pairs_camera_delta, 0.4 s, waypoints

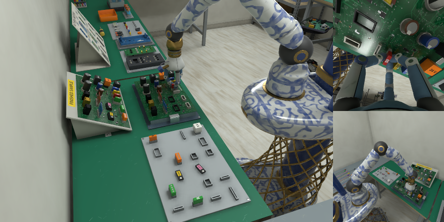R 38 -123 1200, 2 80 59, -29 -56 77, 3, tips 0 -12 145, 4 6 143, -5 6 143. Base. Camera 697, -2 -79 -62

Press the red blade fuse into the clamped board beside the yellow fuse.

position x=+1 y=+4 z=+3 rotation rx=-0.2 ry=+0.4 rz=-0.4 grip=+26 thumb thumb_x=+0 thumb_y=+24 thumb_z=-15 index index_x=-26 index_y=-18 index_z=-24 middle middle_x=+25 middle_y=-17 middle_z=-23 | base forward=+0 left=+0 turn_left=+0.0
